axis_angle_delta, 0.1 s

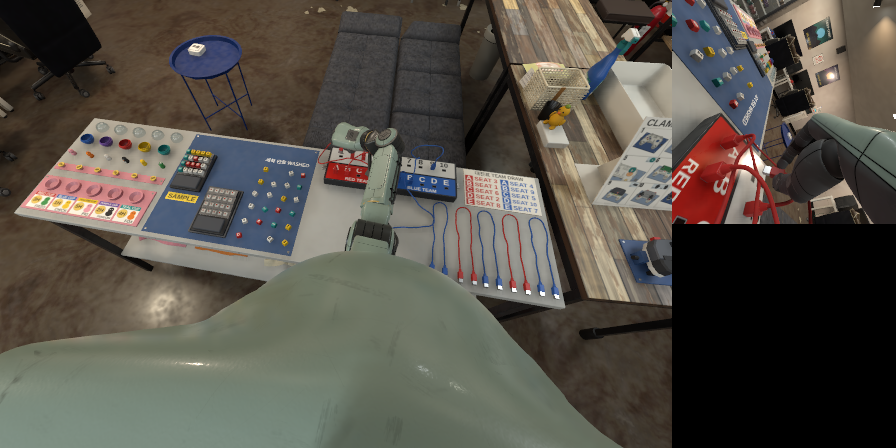R 803 155 95, 54 19 -82, 8 96 27, 0, tips 18 42 149, 22 70 151, 8 54 76, -13 51 67. Base. Camera 92 15 846, 45 11 -88, 23 -97 0

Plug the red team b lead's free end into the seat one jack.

position: 0.2 0.0 -1.4; rotation: -0.39 -0.53 0.75 0.5; gripper: 0.0; thumb: 0.3 1.5 -0.5; index: 0.2 -1.6 -0.5; middle: 0.0 0.0 0.0; ring: 0.0 0.0 0.0
base: 0.0 0.0 0.0
